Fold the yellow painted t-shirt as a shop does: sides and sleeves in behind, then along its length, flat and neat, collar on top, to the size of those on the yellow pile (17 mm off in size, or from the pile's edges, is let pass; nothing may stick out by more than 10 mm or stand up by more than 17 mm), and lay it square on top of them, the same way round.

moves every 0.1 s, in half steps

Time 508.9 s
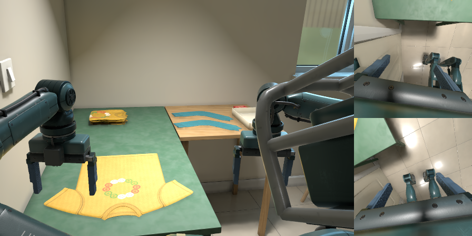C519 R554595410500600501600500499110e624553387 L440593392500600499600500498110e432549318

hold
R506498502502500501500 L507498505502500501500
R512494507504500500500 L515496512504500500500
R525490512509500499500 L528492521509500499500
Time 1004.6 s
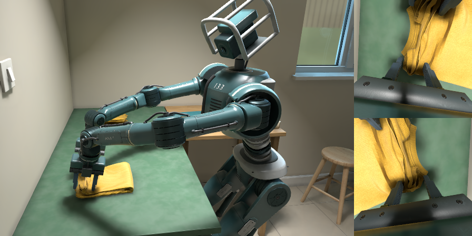C519 R415647510482597487403480483052e473586575 L422648480477596513596520520052e497573437

R501508498 L501506498
R501508498 L500506500
R502508501 L502508501
hold
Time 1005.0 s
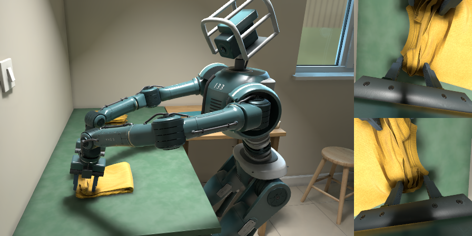C519 R415647510482597487403480483052e473587575 L422649480477596513596520520052e497574437

R500506500
hold
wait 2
R504506500 L502502501
R508506501 L508502501
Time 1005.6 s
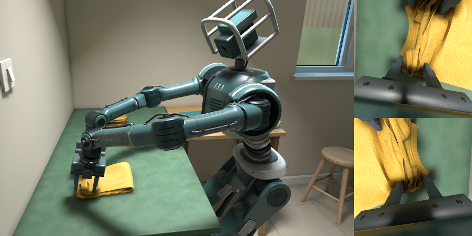C519 R416648510482597487403480483052e473587575 L422650480477596513596520520052e497574437

R516506504 L514502503
R522506504 L518502503
R524506505 L519502505
R522504504 L520502503
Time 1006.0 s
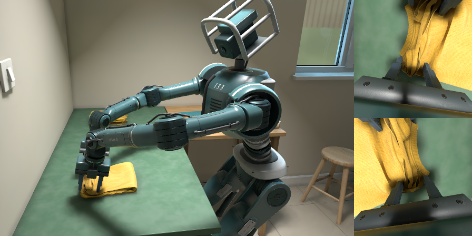C519 R420647511482597486403480483052e473588580 L426650481477596513596520520052e498573434

R521504506e498496523 L520502503
R521504506 L519500505
R521504506 L518500505
R524504505 L518502505e505490491
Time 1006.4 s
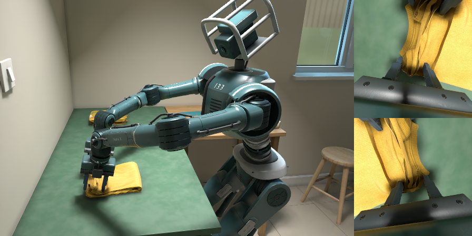C519 R424647512482597486404480483052e472587584 L430650481477596513596520520052e500572432

R524504505500500500500 L519502505
R524504505 L520502503
R522504504 L518502503
R522504504 L518502503
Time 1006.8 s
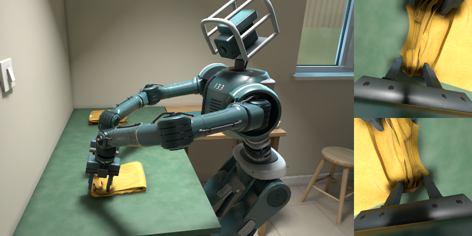C519 R429647513482597486404479483052e472587587 L434650482477596513596520520052e501571430

R518504505 L516502504
R514502503 L512500502
R506496502 L506494502
R502490501501500498500 L500488500
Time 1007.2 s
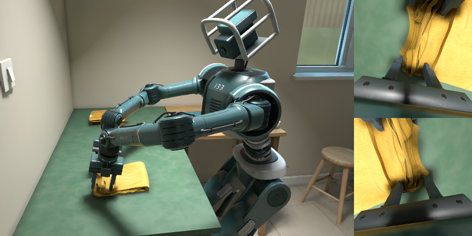C519 R431647513482597486403480483052e472587589 L436649483477596513596520520052e502570429

R500482500501500496500 L498482499501500496500
R498478499500498494503 L498478499504500495503
R496478500501498492500 L498478499505500493500
R495482502502500490500 L497480497504502491500
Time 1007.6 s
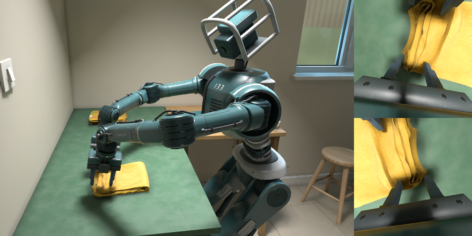C519 R430642513487598487403485482055e472586588 L436645482481597516597515520055e502569428

R494486504504500489500 L497484497506502490500
R493488508505500487500 L498486495507502488500
R493490508508500486500 L497488492509502486500
R489492511508500484503 L495488492510502485503
